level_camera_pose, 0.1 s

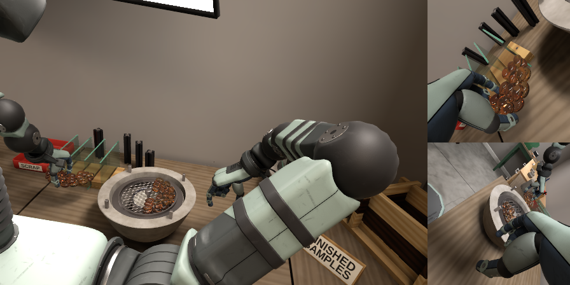R 77 471 571, 1 100 0, -99 1 11, 30, tips 13 10 105, 12 69 105, 5 36 62, -8 34 55. L -364 536 697, 0 100 0, -14 0 -99, 25, tips 13 -17 104, 13 -70 105, 6 -38 52, -9 -35 48. Base. Camera 1490, 5 47 88, 99 -11 0
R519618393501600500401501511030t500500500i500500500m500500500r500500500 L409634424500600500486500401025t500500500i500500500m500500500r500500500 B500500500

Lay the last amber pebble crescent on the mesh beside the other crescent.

R519618393501600500401501511031m500500499r500500499 L415624423499600499468499405009t501488498i501511499
